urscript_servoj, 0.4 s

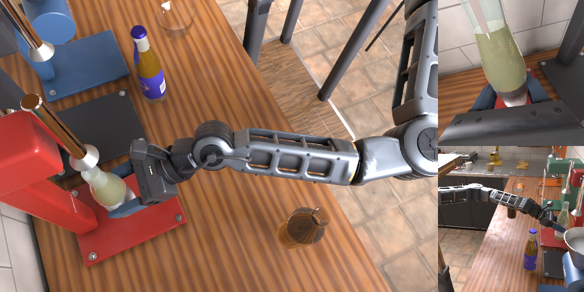R joints 32 78 87 89 140 38 -44, 447 -770 90, -9 -89 -45, -100 10 0, 60. Torso joints 283. Camera 668 -671 706, -35 19 -92, 42 91 3
servoj([0.5670, 1.3689, 1.5253, 1.5566, 2.4489, 0.6627, -0.7754])
rq_move(92)
set_torso([0.283])

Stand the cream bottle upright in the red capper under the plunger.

servoj([0.5708, 1.3721, 1.5292, 1.5487, 2.4354, 0.6622, -0.7705])
rq_move(0)
